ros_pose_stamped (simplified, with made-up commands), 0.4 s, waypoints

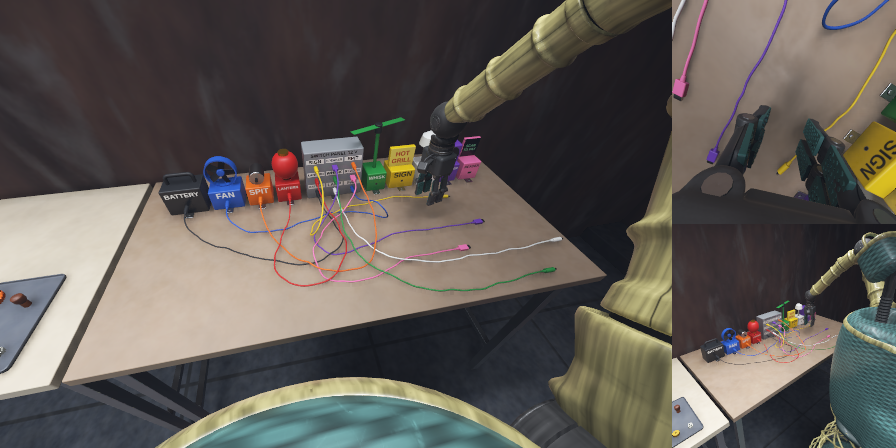R 709 -443 78, 0 -4 -100, 98 20 0, 46. Base. Head -13 44. Camera 130 -19 589, 70 -16 -70, -22 -98 0
pose: {position: {x: 0.7089, y: -0.4434, z: 0.0779}, orientation: {x: 0.632, y: 0.775, z: -0.013, w: 0.013}}
gripper: {position: 0.0460}
base: {forward: 0.0000, left: 0.0000, turn_left: 0.000}
head: {pan: -0.221, tilt: 0.775}

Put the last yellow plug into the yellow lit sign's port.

pose: {position: {x: 0.7589, y: -0.5250, z: 0.0664}, orientation: {x: 0.712, y: 0.702, z: -0.013, w: 0.013}}
base: {forward: 0.0001, left: 0.0000, turn_left: 0.000}
